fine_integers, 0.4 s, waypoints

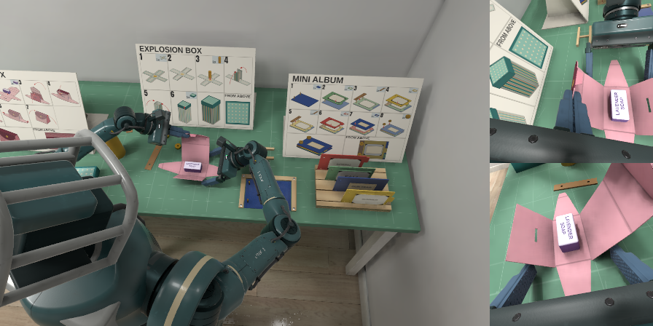R 488 28 19, -25 75 -61, 95 32 1, 110. L 532 131 108, 47 -63 -62, -88 -28 -38, 0. Base. Camera -4 -377 1056, 46 24 -85, 43 -90 -3
48775,2797,1927,-13499,-18827,-6710,10963,53218,13128,10816,20127,-17602,12693,45,0,0,0

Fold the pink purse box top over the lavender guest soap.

48675,3280,2034,-13486,-18744,-6673,6446,51889,12665,11368,20022,-18161,13467,10,11,-8,-1
